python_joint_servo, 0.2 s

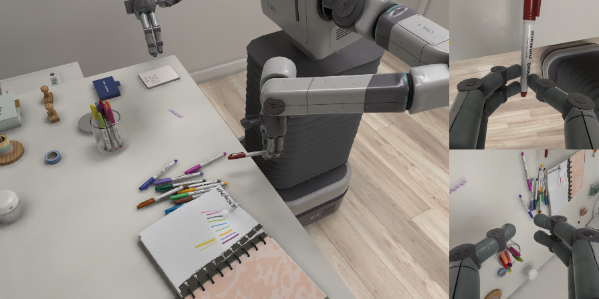R joints 76 24 -46 115 81 -88 -8, 574 42 1000, 7 64 -76, 7 76 64, 21, tips 0 -19 145, 12 19 146, -12 19 146. L joints 41 94 -37 129 -93 78 -65, 386 347 810, 0 -2 -100, -22 -98 1, 4, tips 0 11 144, 12 -10 146, -12 -10 146. Torso joints 152. Camera 800 910 1530, -31 -62 -72, -89 45 0
right.servo_j([1.318, 0.427, -0.799, 2.003, 1.413, -1.530, -0.138])
right.gripper.move(0.021)
right.move_thumb(0.000, -0.019, 0.145)
right.move_index(0.012, 0.019, 0.146)
right.move_middle(-0.012, 0.019, 0.146)
left.servo_j([0.707, 1.647, -0.649, 2.257, -1.631, 1.366, -1.140])
left.gripper.move(0.004)
left.move_thumb(0.000, 0.011, 0.144)
left.move_index(0.012, -0.010, 0.146)
left.move_middle(-0.012, -0.010, 0.146)
torso.move(0.152)

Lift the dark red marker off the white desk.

right.servo_j([1.303, 0.409, -0.827, 1.987, 1.379, -1.507, -0.145])
right.gripper.move(0.022)
right.move_thumb(0.000, -0.021, 0.146)
right.move_index(0.012, 0.020, 0.147)
right.move_middle(-0.012, 0.020, 0.147)
left.servo_j([0.745, 1.563, -0.597, 2.215, -1.546, 1.430, -1.135])
left.gripper.move(0.000)
left.move_thumb(0.000, -0.012, 0.132)
left.move_index(0.012, 0.008, 0.137)
left.move_middle(-0.012, 0.008, 0.137)
